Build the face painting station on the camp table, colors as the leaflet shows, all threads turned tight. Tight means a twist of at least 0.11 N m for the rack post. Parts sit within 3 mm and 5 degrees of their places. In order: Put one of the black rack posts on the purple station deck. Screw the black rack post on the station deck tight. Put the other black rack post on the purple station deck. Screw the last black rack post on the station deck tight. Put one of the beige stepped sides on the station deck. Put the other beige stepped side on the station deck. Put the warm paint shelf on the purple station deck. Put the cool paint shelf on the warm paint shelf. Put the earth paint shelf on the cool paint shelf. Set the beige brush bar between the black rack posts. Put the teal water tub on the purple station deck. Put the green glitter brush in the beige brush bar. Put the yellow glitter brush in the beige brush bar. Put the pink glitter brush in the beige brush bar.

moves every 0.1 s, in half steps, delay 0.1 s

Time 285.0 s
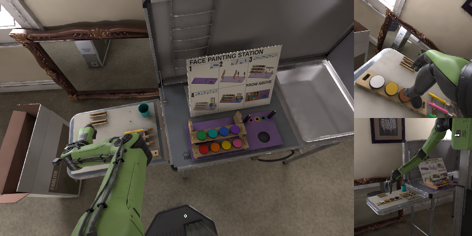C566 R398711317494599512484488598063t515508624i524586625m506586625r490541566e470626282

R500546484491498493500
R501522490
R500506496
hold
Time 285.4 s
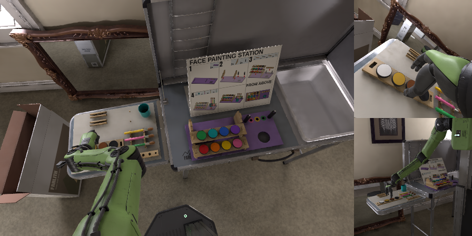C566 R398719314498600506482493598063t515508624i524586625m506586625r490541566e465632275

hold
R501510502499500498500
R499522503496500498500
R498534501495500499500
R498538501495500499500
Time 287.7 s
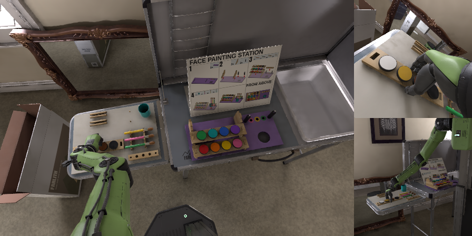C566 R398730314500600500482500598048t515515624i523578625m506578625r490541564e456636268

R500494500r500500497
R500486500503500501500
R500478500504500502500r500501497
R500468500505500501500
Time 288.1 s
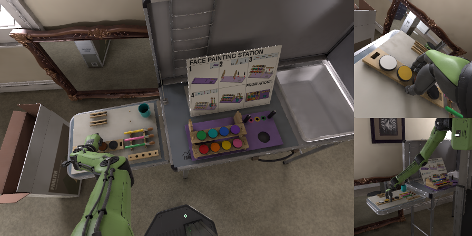C566 R398729314500600501482499598048t516515624i523578625m506578625r490541560e458635268

R500458500505500501500
R499458498507500503500t501523495r500501498
R501466497505500501500
R502480496
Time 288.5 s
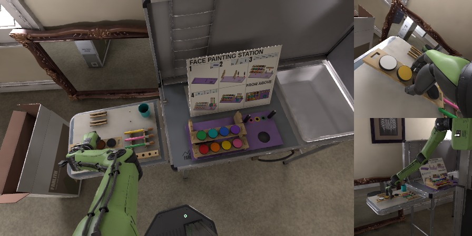C566 R398722315499600505482495598048t516515624i523578625m506578625r490542558e463633273

R499490498
hold
hold
hold
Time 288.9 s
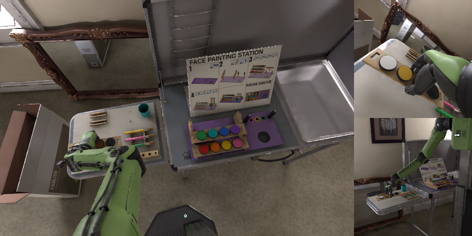C566 R398719315499600507482493598048t515515624i523578625m506578625r490543557e465632275

hold
R490490492499498503500
R475480482499494503500
R455466471499490505500
R439454460500488507500
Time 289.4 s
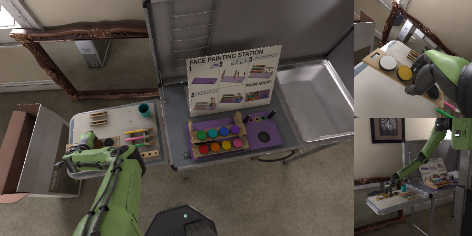C566 R396717313497600506480493598048t515515624i523578625m506578625r490543557e465632275

R432444452499486510500
R433438449499486510500
R437434449501486509500
R440432447501486509500
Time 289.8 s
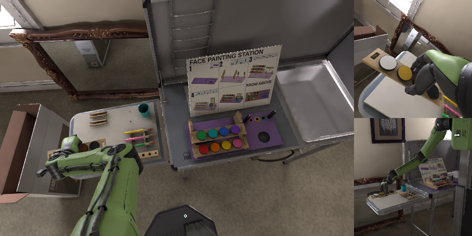C566 R383707304491599506472492596048t515515624i523578625m506577625r490543557e463630276

R445432447501484509500
R448430445501484509500
R453428444501484509500t500524495r500501499
R459430447501486509500
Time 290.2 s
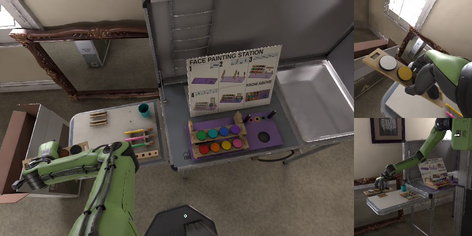C566 R371692294484599505462489592048t515515624i523577625m506577625r490543557e460629277

R471446459501488509500
R481464472
R491482485499496503500
hold
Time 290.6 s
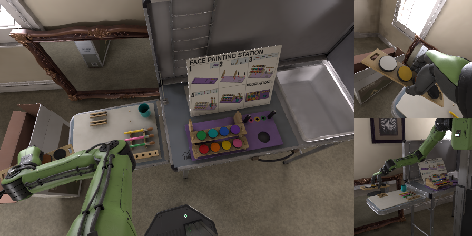C566 R364681285478598504456486588047t514515624i523577625m506578625r490544556e459628278

hold
hold
B498500499
B493500498
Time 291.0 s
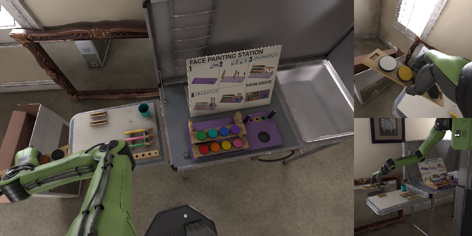C566 R364680284478597504455486588047t514515624i523577625m506578625r490544556e458628277

Rt503524495 B486500496
B478500495
B470500493
R504496500 B463500491
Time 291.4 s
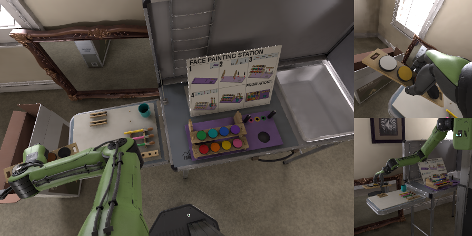C566 R371681288478597504456486589048t515515624i523577625m506578625r490544556e465628279

B456500489
B449501487
B443501485
B439501484
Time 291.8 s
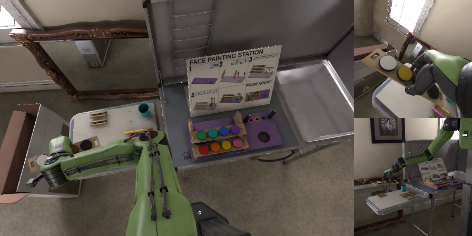C566 R393681297478597505459486590048t515515624i523577625m506578625r490544556e484628285

B434501484
B431501482
B428501481
B426501480
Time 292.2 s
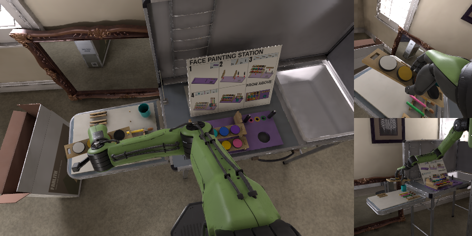C566 R426680309478597506464486592048t515515624i523577625m506578625r490544556e515628292

R503498501 B424501480
B424501480
B424501479
B425501479
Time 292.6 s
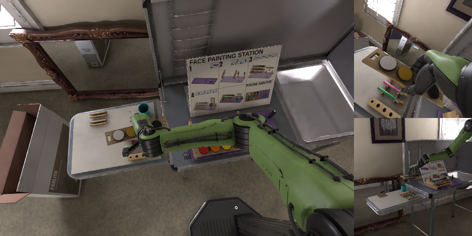C566 R464680320478597507469486594048t515515624i523577625m506578625r490544556e551628298

R499498498 B427501480
B430501481
R498498497 B434501482
B439501484
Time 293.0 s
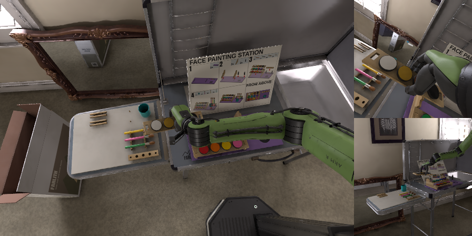C566 R500680329479597509474486596048t515515624i523577625m506578625r490544556e587628302

B444501485
B450501487
B456501489
B462501491
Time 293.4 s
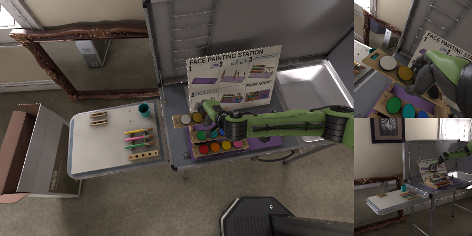C566 R528680334479597509478486597048t515515624i523577625m506578625r490544556e615628304

B469500493
B477500495
B485500496
hold
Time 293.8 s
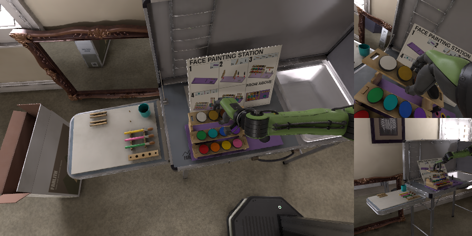C566 R543680336479597510480486597048t515515624i523577625m506578625r490544556e631628304

hold
hold
hold
hold
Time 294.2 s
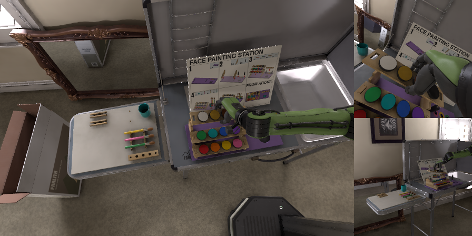C566 R543680337480597510480486597048t515515624i523577625m506578625r490544556e633628304

hold
R499506505499502494500
R494518510499504487500
R491534512495504480500
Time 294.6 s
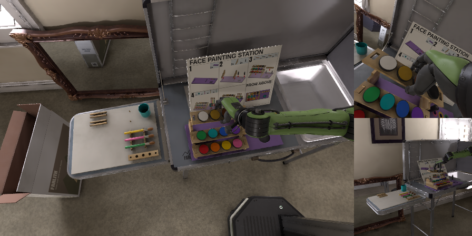C566 R544681338482598510481487597048t515515624i523577625m506578625r490544556e632628304

R490542511492504475500
R493542504491502477500
R495534499492500486500
R499524498496500493500
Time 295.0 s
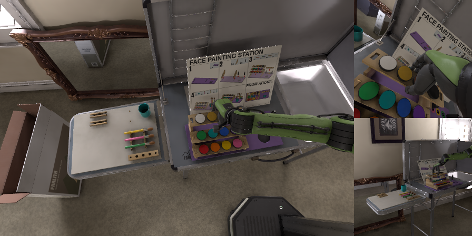C566 R542690339498600505482495598048t515515624i523577625m506578625r490544556e622632298

R500512500
R503506501500500500500
hold
R500498500
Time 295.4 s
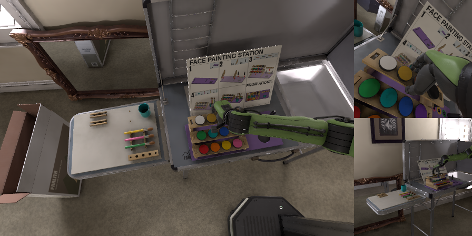C566 R543693339500600503482497598048t515515624i523577625m506578625r490544556e620633297

hold
R499498498
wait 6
R499500498
R498502497500500500500
R498504497
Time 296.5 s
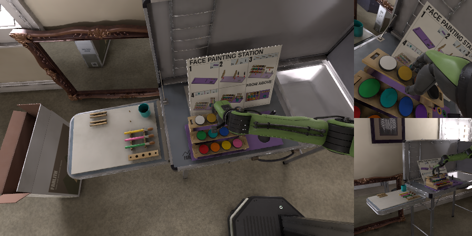C566 R542693339500600503482497598048t515515624i523577625m506578625r490544556e620633297

R497506499498500501500
R498506501
R500506500499500498500
R500506500499500498500
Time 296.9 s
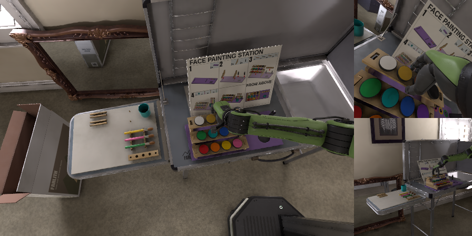C566 R542694339499600502482498598048t515515624i523577625m506578625r490544556e619634296

R499506498
R500508500498500501500
R500510500
R500510500
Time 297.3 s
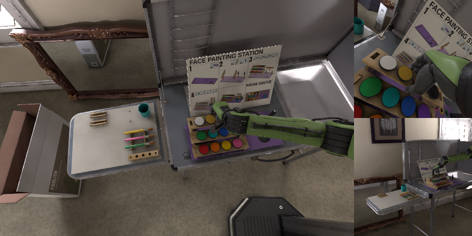C566 R542696339500600501482499598048t515515624i523577625m506578625r490544556e618634295

R500508500
R502506499499500498500
R501506497
hold
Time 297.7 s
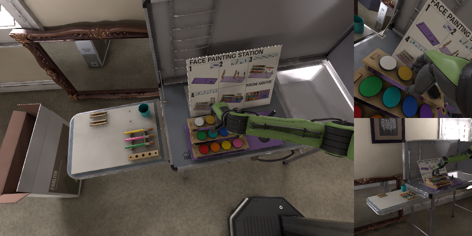C566 R542698339500600500482500598048t515515624i523577625m506578625r490544556e618634295

hold
R500500500
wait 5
Rt501514498i499492499m500493499
Rt500502500i500499500m500499500
Rt500499500i500501500m500501500
R501500497t500498500i500503500m500503500
Rt500497500i500504500m500504500
Rt500494500i500506500m500506500r500499501
